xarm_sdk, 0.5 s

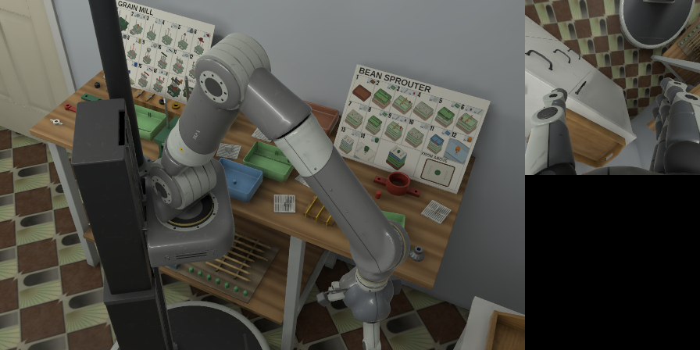R 390 -337 220, 0 0 -100, 0 100 0, 152, tips 0 -92 176, 30 90 178, 0 90 178, -30 90 178. Base. Camera 69 -911 1282, 13 70 -70, 99 -17 2
arm.set_servo_cartesian([389.7, -337.1, 220.2, 180.0, 0.0, -180.0])
arm.set_gripper_position(850)
arm.move_thumb(0.0, -92.4, 176.0)
arm.move_index(30.3, 90.2, 178.2)
arm.move_middle(0.0, 90.1, 178.2)
arm.move_ring(-30.3, 90.1, 178.2)
base.move(0.0, 0.0, 0.0)

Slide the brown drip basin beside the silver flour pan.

arm.set_servo_cartesian([389.6, -337.1, 220.2, 180.0, 0.0, -180.0])
base.move(0.0, 0.0, 17.9)
